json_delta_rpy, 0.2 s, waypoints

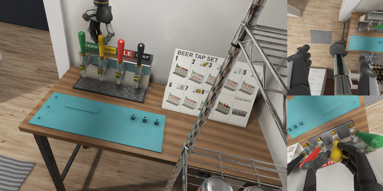R 648 -281 277, -1 -1 -100, 32 95 -1, 25, tips 0 -18 145, 23 14 145, 0 25 147, -23 15 145. L 537 145 543, 0 0 -100, 0 -100 0, 126, tips 0 76 145, 23 -74 147, 0 -74 147, -23 -74 147. Base. Camera -111 -552 671, 75 5 -66, 17 -98 12

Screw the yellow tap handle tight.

{"right": {"position": {"x": -2.7, "y": 2.5, "z": -0.4}, "rotation": {"roll": -0.3, "pitch": -0.3, "yaw": -49.5}, "grip": 0.09, "thumb": {"thumb_x": 0.0, "thumb_y": 6.9, "thumb_z": -2.0}, "index": {"index_x": 0.0, "index_y": -0.2, "index_z": 0.0}, "middle": {"middle_x": 0.0, "middle_y": -12.9, "middle_z": -3.3}, "ring": {"ring_x": 0.0, "ring_y": 1.0, "ring_z": 0.0}}, "left": {"position": {"x": -0.1, "y": -0.1, "z": 0.1}, "rotation": {"roll": 0.0, "pitch": -0.1, "yaw": 0.0}}, "base": {"forward": -0.4, "left": 0.1, "turn_left": 0.0}}
